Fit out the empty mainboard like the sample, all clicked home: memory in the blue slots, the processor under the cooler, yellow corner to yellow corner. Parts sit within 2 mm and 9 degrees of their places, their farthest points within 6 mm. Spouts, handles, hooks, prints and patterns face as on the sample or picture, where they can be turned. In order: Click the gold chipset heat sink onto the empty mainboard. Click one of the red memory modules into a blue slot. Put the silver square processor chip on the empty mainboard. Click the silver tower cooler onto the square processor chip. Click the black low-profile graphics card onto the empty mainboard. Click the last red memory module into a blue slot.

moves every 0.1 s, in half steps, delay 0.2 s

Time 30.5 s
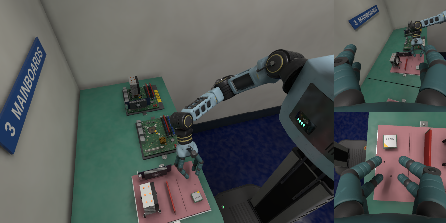C546 R522685340518582446406499467028t519478631i519522631m481522631r481478631e566643426 L545599259438518576577536554112t519566631i519434631m481434631r481566631e627645238

R526512433487498495500
R514510461
R509506481
R504502495
hold
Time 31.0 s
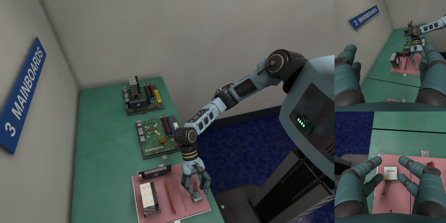C546 R527686324523575438406500465028t519478631i519522631m481522631r481478631e566648415 L545599259438518576577536554112t519566631i519434631m481434631r481566631e627645238

hold
R503508500
R502518499
R503528498500498500500
R504532495
R504530495
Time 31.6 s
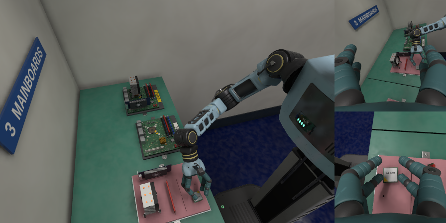C546 R527687323523575437406500466028t519478631i519522631m481522631r481478631e566648414 L545599259438518576577536554112t519566631i519434631m481434631r481566631e627645238

R504522495
R503514498
hold
hold
hold
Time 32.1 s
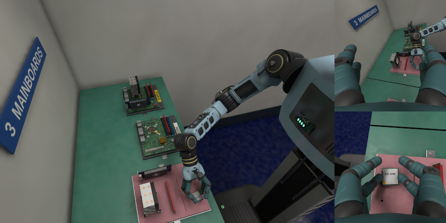C546 R528693322524575438406500465028t519478631i519522631m481522631r481478631e567649413 L545599259438518576577536554112t519566631i519434631m481434631r481566631e627645238

hold
Rt500505500i500495500m500496500r500504500
hold
Rt500505500i500495500m500496500r500505500
R502498503t500505500i500494500m500496500r500505500
Ri500496500m500496500r500504500
